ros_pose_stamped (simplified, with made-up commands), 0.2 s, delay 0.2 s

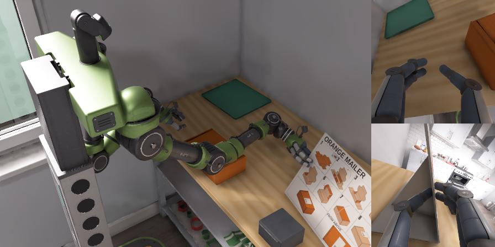R 702 -336 152, -21 -98 -6, -85 15 50, 0, tips 0 -7 145, 12 9 147, -12 10 146. L 452 238 89, 74 6 -67, -21 -92 -31, 24, tips 0 21 145, 12 -20 147, -12 -20 147. Base. Camera -258 -1206 1296, 36 71 -60, 87 -49 -6
right_pose: {position: {x: 0.7020, y: -0.3365, z: 0.1517}, orientation: {x: 0.588, y: -0.431, z: 0.278, w: 0.625}}
right_gripper: {position: 0.0000}
right_thumb: {thumb_x: 0.0000, thumb_y: -0.0065, thumb_z: 0.1451}
right_index: {index_x: 0.0115, index_y: 0.0094, index_z: 0.1467}
right_middle: {middle_x: -0.0115, middle_y: 0.0099, middle_z: 0.1463}
left_pose: {position: {x: 0.4522, y: 0.2380, z: 0.0890}, orientation: {x: -0.899, y: 0.164, z: -0.393, w: 0.103}}
left_gripper: {position: 0.0242}
left_thumb: {thumb_x: 0.0000, thumb_y: 0.0212, thumb_z: 0.1453}
left_index: {index_x: 0.0115, index_y: -0.0199, index_z: 0.1470}
left_middle: {middle_x: -0.0115, middle_y: -0.0205, middle_z: 0.1468}
base: {forward: 0.0000, left: 0.0000, turn_left: 0.000}

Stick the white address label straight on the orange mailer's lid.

right_pose: {position: {x: 0.6997, y: -0.3325, z: 0.1522}, orientation: {x: 0.588, y: -0.431, z: 0.278, w: 0.625}}
right_thumb: {thumb_x: 0.0000, thumb_y: 0.0068, thumb_z: 0.1393}
right_index: {index_x: 0.0115, index_y: -0.0015, index_z: 0.1416}
right_middle: {middle_x: -0.0115, middle_y: 0.0008, middle_z: 0.1425}
left_pose: {position: {x: 0.4523, y: 0.2382, z: 0.0887}, orientation: {x: -0.899, y: 0.164, z: -0.393, w: 0.103}}
left_gripper: {position: 0.0244}
left_thumb: {thumb_x: 0.0000, thumb_y: 0.0214, thumb_z: 0.1461}
left_index: {index_x: 0.0115, index_y: -0.0198, index_z: 0.1470}
left_middle: {middle_x: -0.0115, middle_y: -0.0209, middle_z: 0.1467}
base: {forward: 0.0001, left: 0.0000, turn_left: 0.000}
